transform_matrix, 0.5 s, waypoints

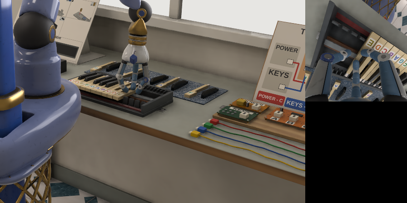R 343 -187 53, -10 2 -99, 25 97 0, 26, tips 0 -22 147, 20 10 146, -15 9 143. Base. Camera -1141 -750 611, 89 29 -35, 33 -94 5
matrix: -0.964 0.246 -0.103 0.343 0.245 0.969 0.022 -0.187 0.105 -0.004 -0.994 0.053; gripper: 0.026; thumb: 0.000 -0.022 0.147; index: 0.020 0.010 0.146; middle: -0.015 0.009 0.143
base: 0.000 0.000 0.000

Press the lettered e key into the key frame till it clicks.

matrix: -0.963 0.246 -0.111 0.341 0.245 0.969 0.026 -0.186 0.114 -0.002 -0.993 0.044; gripper: 0.034; index: 0.019 0.011 0.147; middle: -0.027 0.016 0.151
